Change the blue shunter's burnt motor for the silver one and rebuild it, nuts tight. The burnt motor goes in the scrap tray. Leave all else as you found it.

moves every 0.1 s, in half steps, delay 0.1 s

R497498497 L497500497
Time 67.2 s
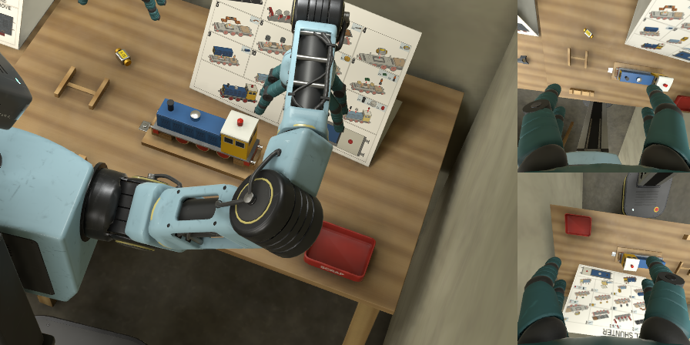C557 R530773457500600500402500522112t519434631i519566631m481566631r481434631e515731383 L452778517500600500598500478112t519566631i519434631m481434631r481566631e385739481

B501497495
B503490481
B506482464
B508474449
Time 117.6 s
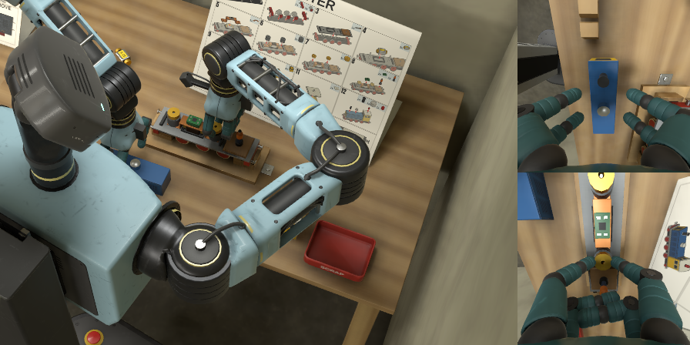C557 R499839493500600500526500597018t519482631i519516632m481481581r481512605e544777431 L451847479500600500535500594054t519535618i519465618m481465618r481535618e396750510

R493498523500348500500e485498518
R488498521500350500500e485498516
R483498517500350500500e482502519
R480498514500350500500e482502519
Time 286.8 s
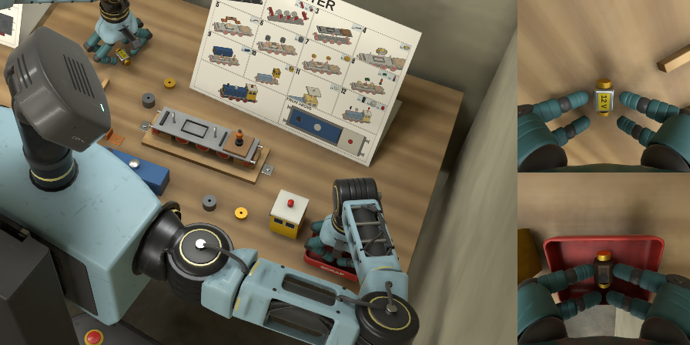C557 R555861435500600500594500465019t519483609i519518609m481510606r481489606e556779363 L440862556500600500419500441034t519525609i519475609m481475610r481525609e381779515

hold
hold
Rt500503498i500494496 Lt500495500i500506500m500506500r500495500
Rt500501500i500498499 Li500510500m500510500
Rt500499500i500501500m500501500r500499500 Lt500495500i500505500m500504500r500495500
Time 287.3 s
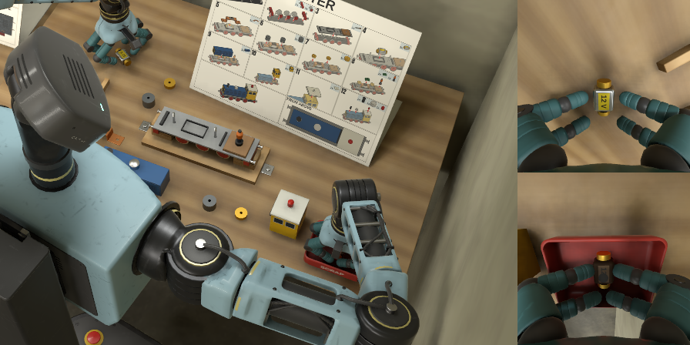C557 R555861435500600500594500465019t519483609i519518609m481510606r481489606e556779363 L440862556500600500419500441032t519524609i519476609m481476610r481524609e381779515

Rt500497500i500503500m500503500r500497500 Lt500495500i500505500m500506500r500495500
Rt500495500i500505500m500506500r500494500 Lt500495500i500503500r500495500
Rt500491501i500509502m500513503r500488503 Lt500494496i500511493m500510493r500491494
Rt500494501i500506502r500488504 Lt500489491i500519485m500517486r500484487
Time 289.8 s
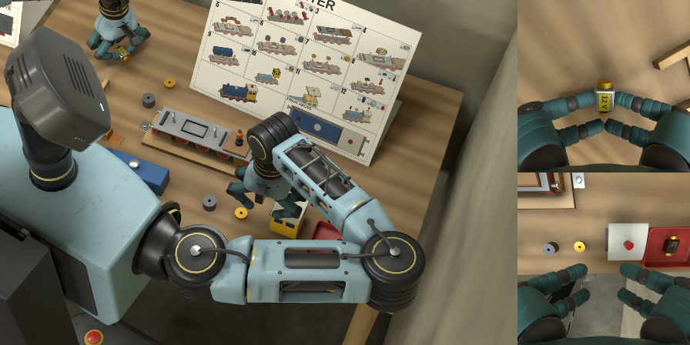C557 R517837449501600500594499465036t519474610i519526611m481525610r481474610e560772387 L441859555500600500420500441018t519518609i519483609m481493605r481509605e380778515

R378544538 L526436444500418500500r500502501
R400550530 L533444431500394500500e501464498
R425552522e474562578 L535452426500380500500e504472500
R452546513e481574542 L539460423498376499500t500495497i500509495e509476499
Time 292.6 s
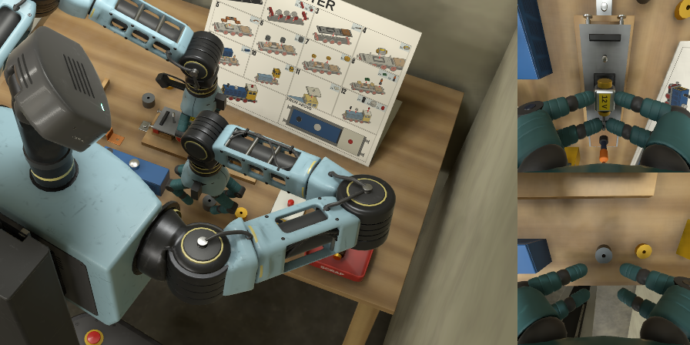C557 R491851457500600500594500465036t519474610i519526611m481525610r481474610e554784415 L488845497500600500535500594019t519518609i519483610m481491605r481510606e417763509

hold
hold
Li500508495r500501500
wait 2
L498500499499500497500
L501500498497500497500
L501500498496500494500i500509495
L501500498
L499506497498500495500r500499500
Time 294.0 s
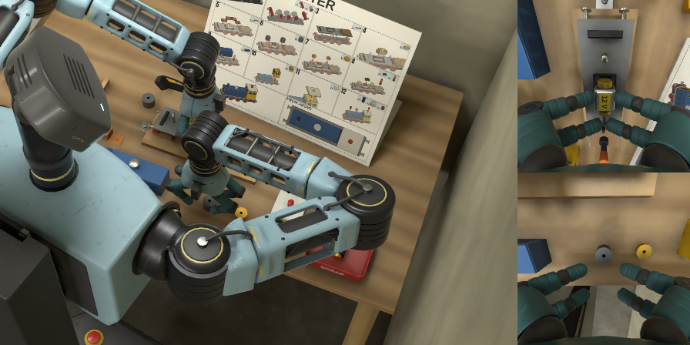C557 R491851457500600500594500465036t519474610i519526611m481525610r481474610e554784415 L488848497503600498535501593019t519518609i519483610m481491605r481510606e416765510

L498504499
L498506499
L498506499
L496506499
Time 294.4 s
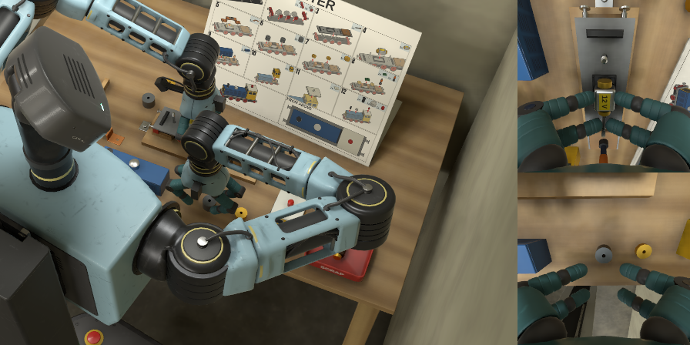C557 R491851457500600500594500465036t519474610i519526611m481525610r481474610e554784415 L488848497504600498535501594019t519518609i519483610m481491605r481510606e416765510

L496506499
hold
hold
L499500497i500508495r500501500
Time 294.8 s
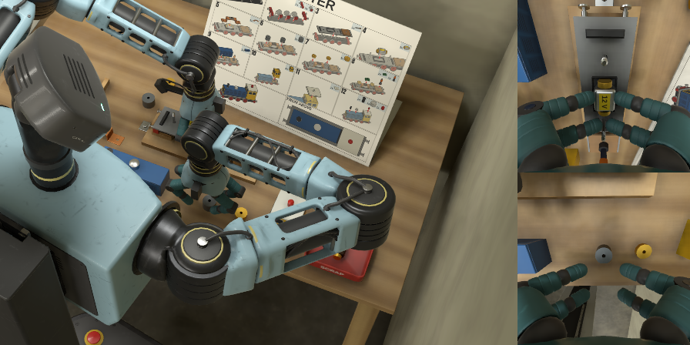C557 R491851457500600500594500465036t519474610i519526611m481525610r481474610e554784415 L488849497504600498535500594019t519518609i519483610m481491605r481510606e416766510

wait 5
Lt500497499i500505498
L498500499t500500501i500500501
Lt500502500i500498500m500498500r500502500
Lt500504499i500496499m500495500r500505500
Lt500507500i500492499m500488502r500510502
Lm500488502r500510502
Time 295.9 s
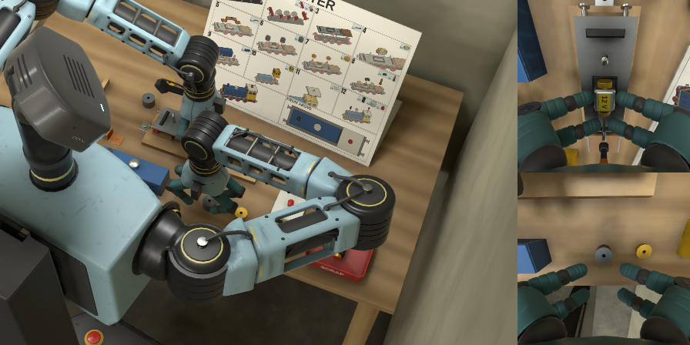C557 R491851457500600500594500465036t519474610i519526611m481525610r481474610e554784415 L488850497503600498535501593025t519521609i519480610m481488606r481514606e416766510

Lt500502500i500496499m500490502r500508502
Li500499500m500494502r500505502
hold
hold
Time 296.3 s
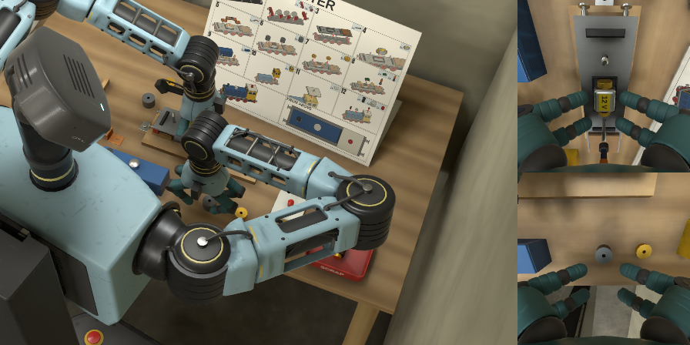C557 R491851457500600500594500465036t519474610i519526611m481525610r481474610e554784415 L488850497504600498535500594033t519525609i519475609m481477608r481523609e416766510

L498492499m500499501
L498480499
L498464499r500501500
L498452499
R498506499 L486446497500514500500e483468500
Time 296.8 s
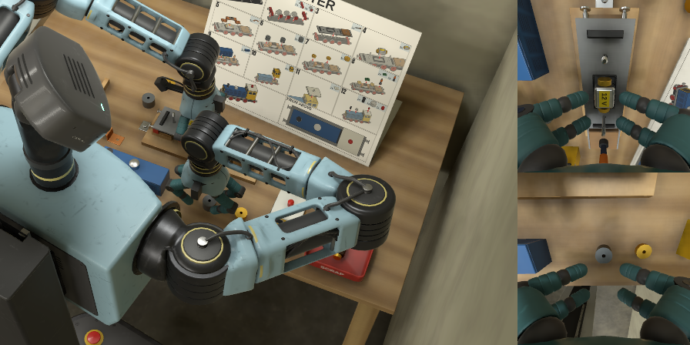C557 R491851457500600500594500465036t519474610i519526611m481525610r481474610e554784415 L488846497504600498535500594033t519525609i519475609m481476609r481524609e415764510

R500520500 L465450495502540501500
R500536500501502498500 L446462494503570499500
R498552499 L432476493504596500500
R498554499 L426490492504612500500
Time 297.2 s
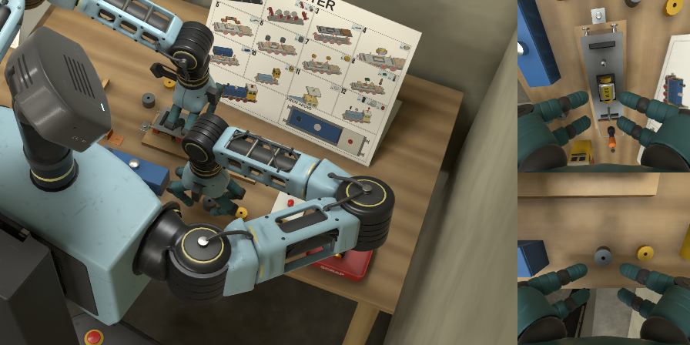C557 R491854457500600500594500465036t519474610i519526611m481525610r481474610e553785415 L484839496504600499551499586033t519525609i519475609m481476609r481524609e410760510

R498548499 L423500493504620501500
R499534497 L420504495504624501500
R499520497 L419508498504624501500
L419510503504624501500e428506508
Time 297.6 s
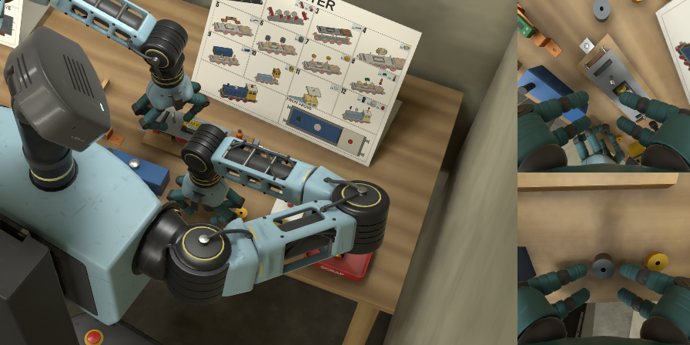C557 R491862457500600500593500464036t519474610i519526611m481525610r481474610e552789416 L470839495503600499596497529033t519525609i519475609m481476609r481524609e396760514

L421510505504626501500e429508505
L421512510504626501500e426508501
L422514512504626501500e425512499
L423514515502624501500e425510494
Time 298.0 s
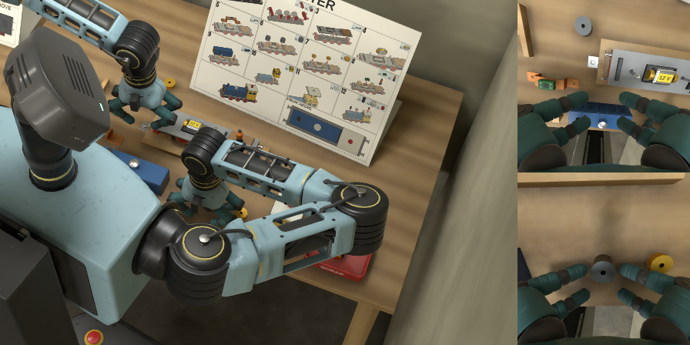C557 R491863457500600500593500464036t519474610i519526611m481525610r481474610e552789415 L457840497503600499592497460033t519525609i519475609m481476609r481525609e384762514

L427516516501624503500
L430516520501626503500
L434516521503626503500
L437516523504624501500
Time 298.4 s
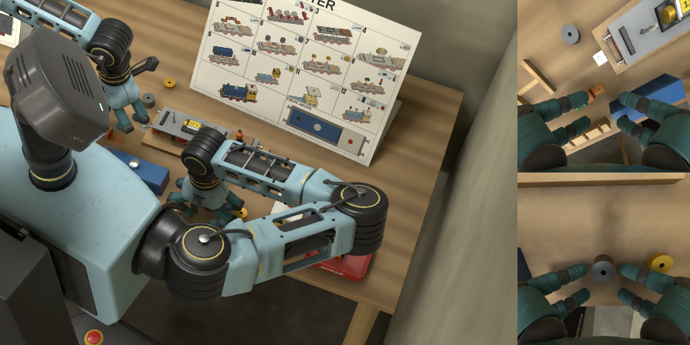C557 R491863457500600500593500464036t519474610i519526611m481525610r481474610e552789415 L446843500502600499544499410033t519525609i519475609m481476609r481525609e372764512

L440518522502620501500
L447518520501610503500e450512485
L452518518501592503500e456508485
L461518513501568503500
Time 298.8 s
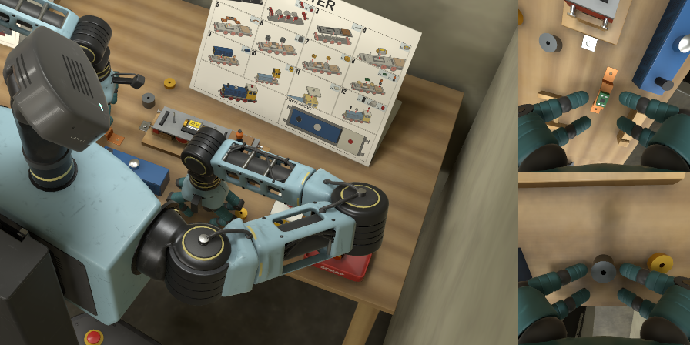C557 R491863457500600500593500464036t519474610i519526611m481525610r481474610e552789415 L436846503501600500480500402033t519525609i519475609m481476609r481525609e363767509

L467518508502544501500
L477514504500526500500
hold
L494504500
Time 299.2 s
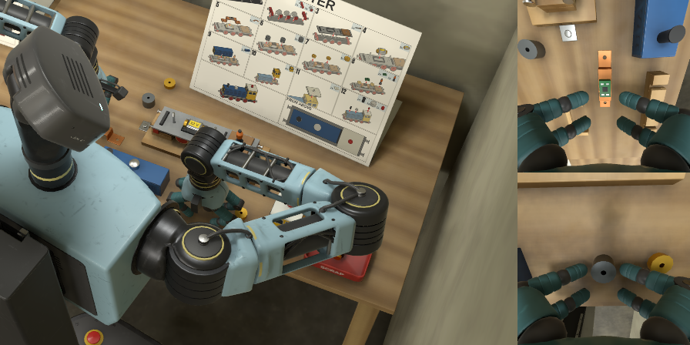C557 R491863457501600500593500464036t519474610i519526611m481525610r481474610e552789415 L431849505501600500456500410033t519525609i519475609m481476609r481525609e359768508

hold
L499500497
hold
hold
hold
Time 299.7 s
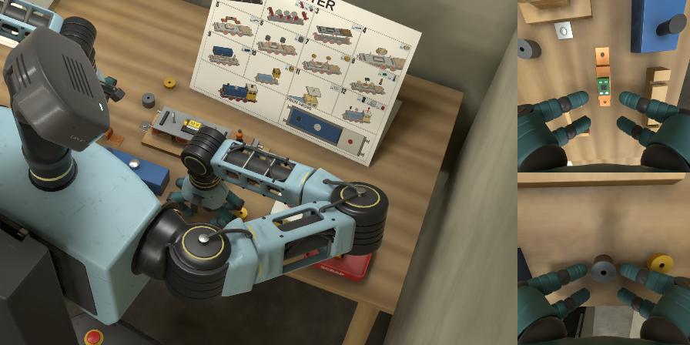C557 R491863457501600500593500464036t519474610i519526611m481525610r481474610e552789415 L431849505501600500455500411033t519525609i519475609m481476609r481525609e358768508

hold
hold
hold
hold
hold
R501500498
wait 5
L501510498502496501500t500498499i500502499m500502499r500498499
L501522498502492501500t500496498i500506497m500506497r500494497
L501534498502490501500t500498499i500503499m500503499r500497499
L499540497502490501500t500500501i500500501m500499501r500500501e512526507
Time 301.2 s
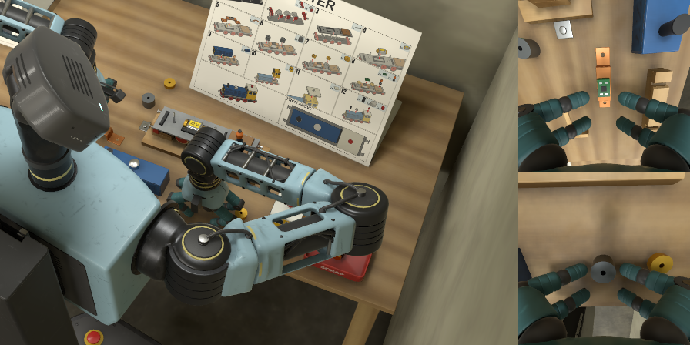C557 R491863457501600500593500464036t519474610i519526611m481525610r481474610e552789415 L431851505500600500457500410030t519523608i519477609m481478608r481523608e359769508

L499540497e510526506
L499534497500496500500i500498501e507522505
L499522497
hold
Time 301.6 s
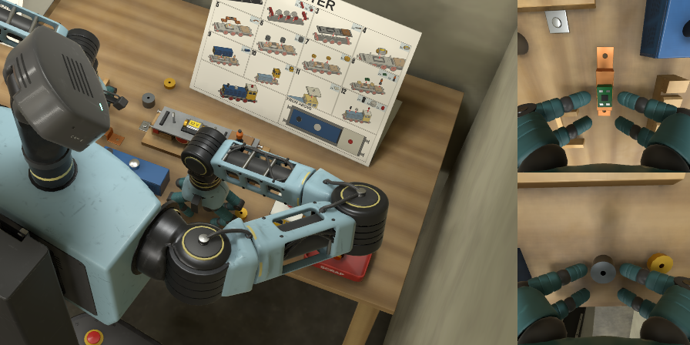C557 R491863457501600500593500464036t519474610i519526611m481525610r481474610e552790415 L431858505500600500461500408029t519523609i519477609m481477609r481522609e361773509

hold
hold
hold
Lt500489500i500511500m500511500r500490500
Lt500495498i500507497m500507497r500493497
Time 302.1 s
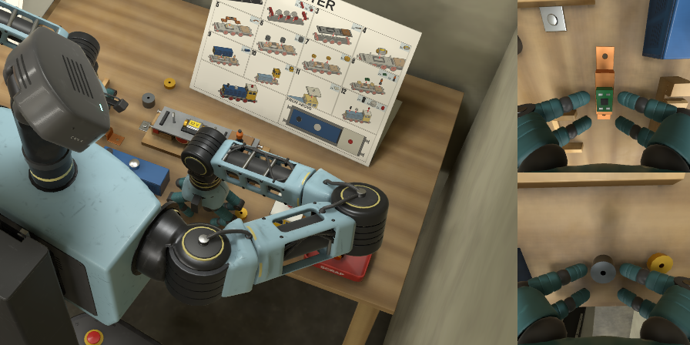C557 R491863457501600500593500464036t519474610i519526611m481525610r481474610e552790415 L431859505500600500461500408030t519523609i519477609m481477609r481523609e361773509

Lt500496500i500504500m500504500r500496500
Lt500496500i500505500m500505500r500495500
Li500504501
Lt500499500i500503500m500503500r500497500
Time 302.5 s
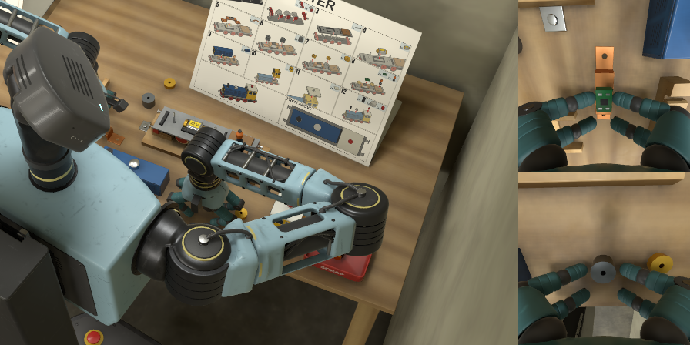C557 R491863457501600500593500464036t519474610i519526611m481525610r481474610e552790415 L431859505500600500461500408015t519515609i519484609m481485609r481515609e361773509

Lt500494495i500510493m500508494r500492494
Lt500489490i500517485m500515487r500486487
Lt500488490i500518484m500515487r500486487
Lt500488492i500517486m500510493r500490493
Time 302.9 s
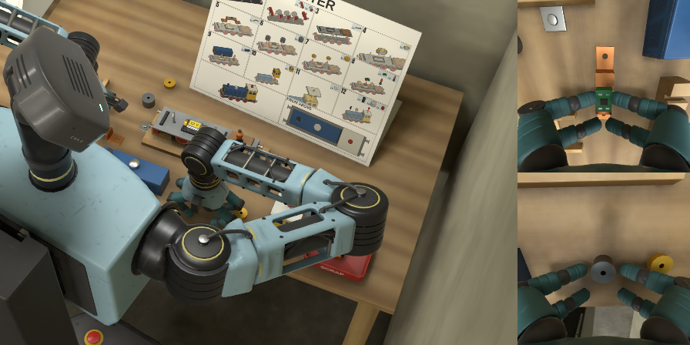C557 R491863457501600500593500464036t519474610i519526611m481525610r481474610e552790415 L431859505500600500461500408012t519514608i519486608m481493604r481507604e361773509

Lt500489494i500516488m500506497r500494498
Lt500490494i500515489m500505498r500495498
Lt500491495i500514490r500495498
Li500513491m500504498r500496498
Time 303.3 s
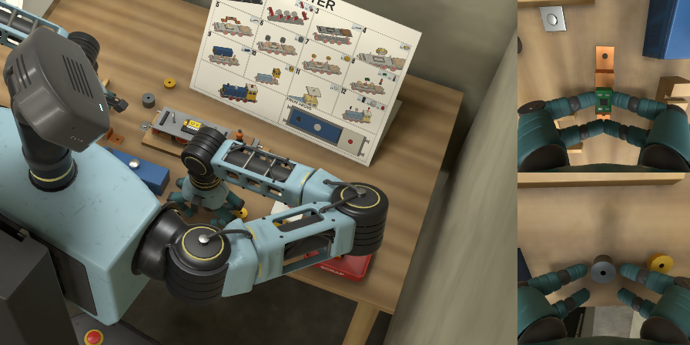C557 R491863457501600500593500464036t519474610i519526611m481525610r481474610e552790415 L431859505500600500461500408011t519514608i519486608m481494604r481505604e361773509

Lt500492496i500512492m500502498r500498499
Lt500493496i500511493m500502499
Li500510493m500501499r500499499
Lt500494497i500509494r500499500
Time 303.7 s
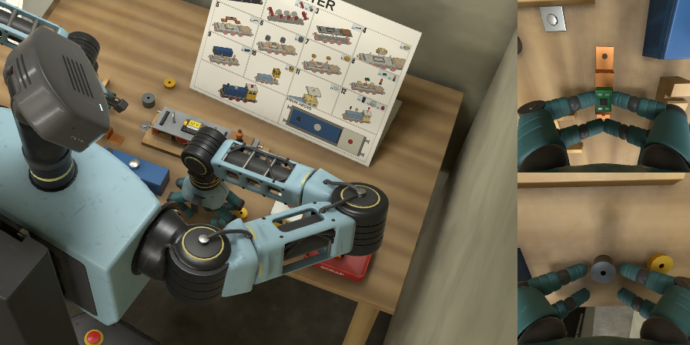C557 R491863457501600500593500464036t519474610i519526611m481525610r481474610e552790415 L431859505500600500461500408012t519514609i519486609m481494605r481506604e361773509

Lt500495497m500500499r500500501
Lm500499500
L501492498i500508495
L501478498t500495497
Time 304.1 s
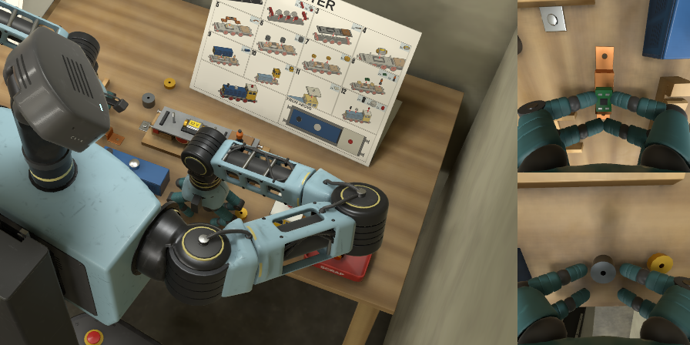C557 R491863457501600500593500464036t519474610i519526611m481525610r481474610e552790415 L431859505500600500461500408012t519514609i519486609m481493605r481507605e361773509

L503458497m500501500
L506440496r500500499
L526426493i500509494
L555416491
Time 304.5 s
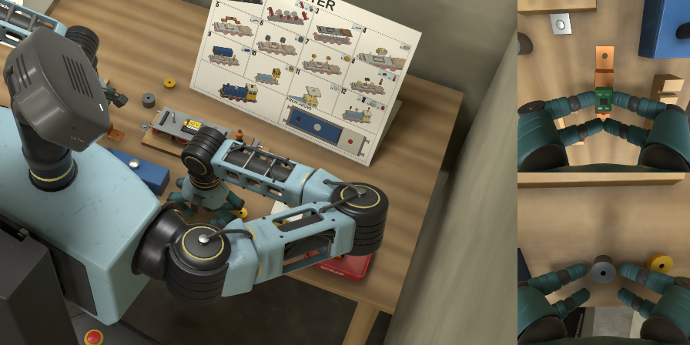C557 R491863457501600500593500464036t519474610i519526611m481525610r481474610e552790415 L431853505500600500461500408013t519514609i519485609m481492606r481507606e360771509

L588416489500498500500
L611426485
L625440482500496500500e625462525
L632452481e633468518
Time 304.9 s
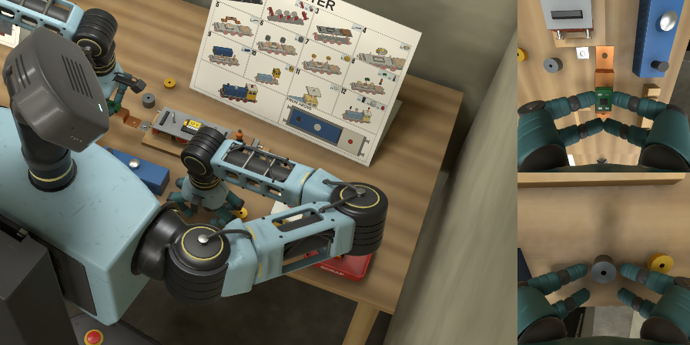C557 R491863457501600500593499464036t519474610i519526611m481525610r481474610e552790415 L445839504499600501462500408012t519514609i519486609m481493606r481507605e375764513

L635464480e636476508
L635474480499498497500e634488499
L624486480499498497500
L603496484
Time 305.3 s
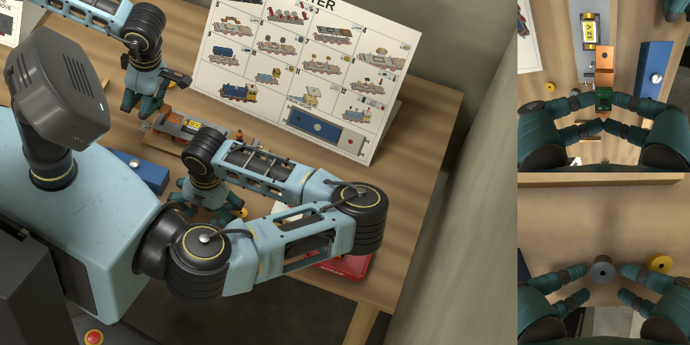C557 R491863457501600500593499464036t519474610i519526611m481525610r481474610e552789415 L467834501499600500463500407012t519514609i519486609m481493606r481507605e397761514

L577504489
L552512493
L530514495
hold
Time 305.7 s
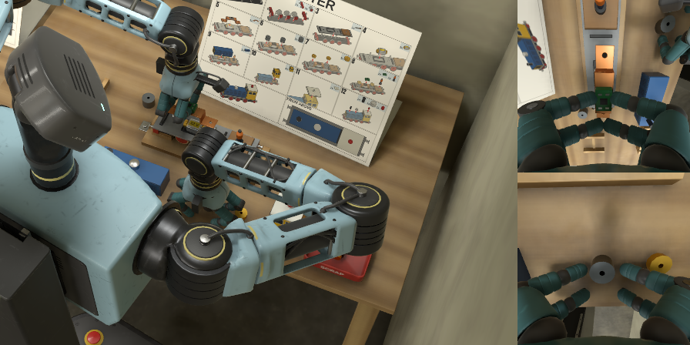C557 R491863457501600500593500464036t519474610i519526611m481525610r481474610e552789415 L479834500499600500464499407012t519514609i519486609m481493606r481507605e406762512

hold
L500500500
hold
hold
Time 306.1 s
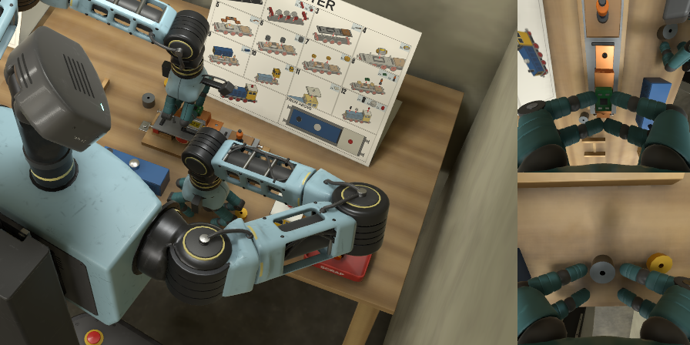C557 R491863457500600500593500464036t519474610i519526611m481525610r481474610e552789415 L481835499500600500464500407012t519514609i519486609m481493606r481507605e408763512

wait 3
L496504500500496500500
L494506500
L494506500500496500500
hold
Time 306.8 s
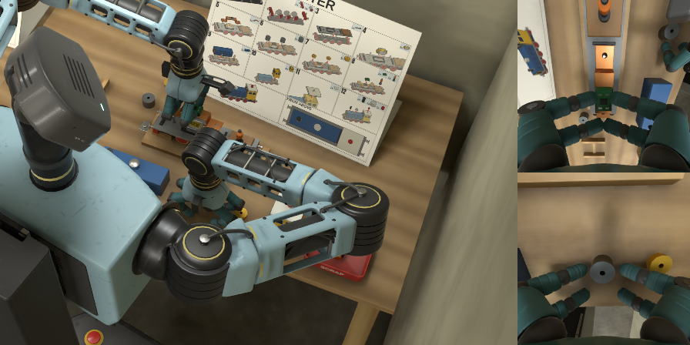C557 R491863457500600500593500464036t519474610i519526611m481525610r481474610e552789415 L481836500500600500465500406012t519514609i519486609m481493606r481507605e407764512

L496504499
L498506499
L498506499
L498508499
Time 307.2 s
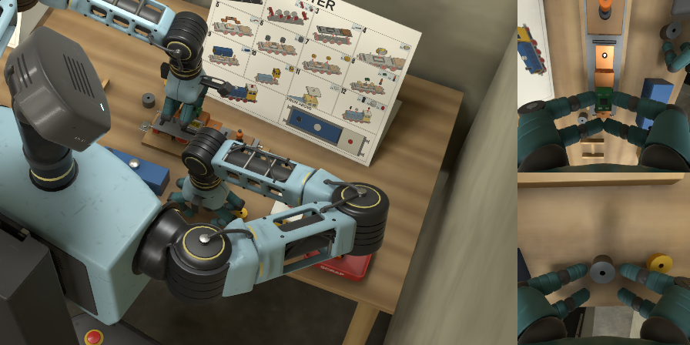C557 R491863457500600500593500464036t519474610i519526611m481525610r481474610e552789415 L480837500500600500466500406012t519514609i519486609m481493606r481507605e407764512

L498508499
L498508499
hold
hold
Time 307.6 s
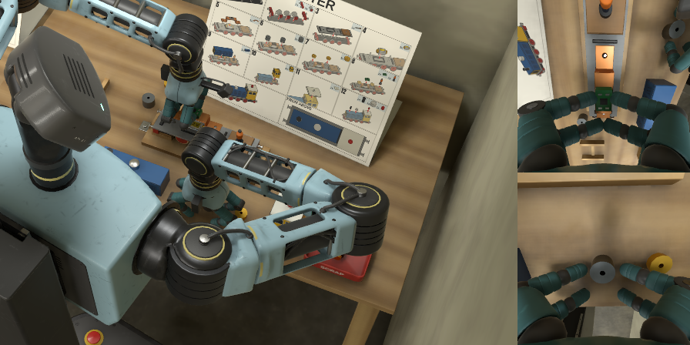C557 R491863457500600500593500464036t519474610i519526611m481525610r481474610e552789415 L480839500500600500466500406012t519514609i519486609m481493606r481507605e407765512

hold
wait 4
L499506497
L499514497
L499520497
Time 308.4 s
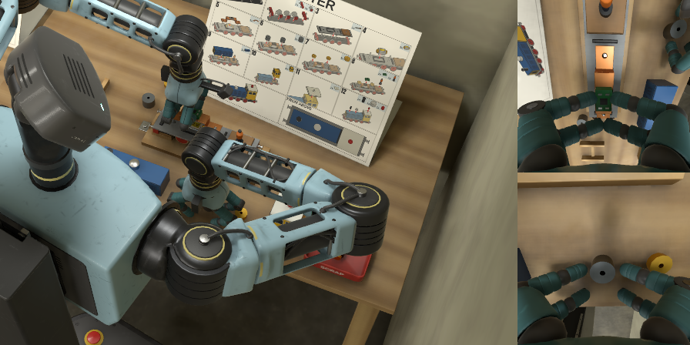C557 R491863457500600500593500464036t519474610i519526611m481525610r481474610e552789415 L480839500500600500466500406012t519514609i519486609m481493606r481507605e407765513

L498522499
L498522499
L498522499
L498518499
